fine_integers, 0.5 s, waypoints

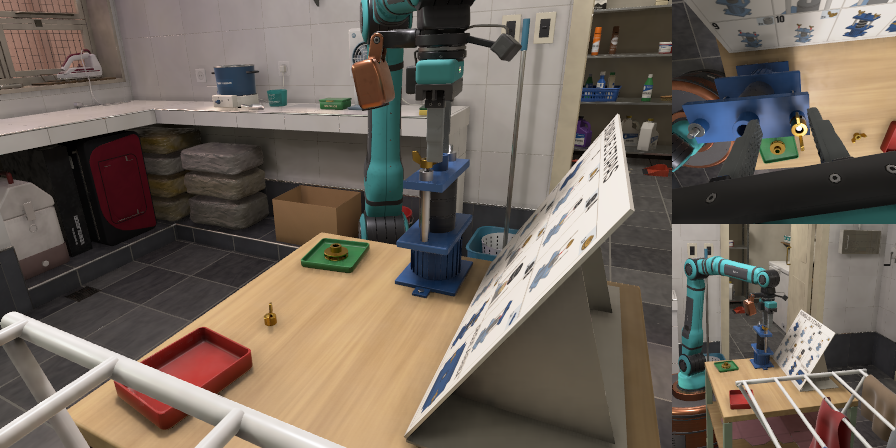R 672 131 1027, 0 0 -100, 98 -19 0, 50. Camera 1333 107 1170, -91 -18 -36, -18 98 -5
67237,13074,102672,24184,20024,9,4990

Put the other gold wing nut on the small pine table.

68361,11527,101612,24605,19573,-24,990
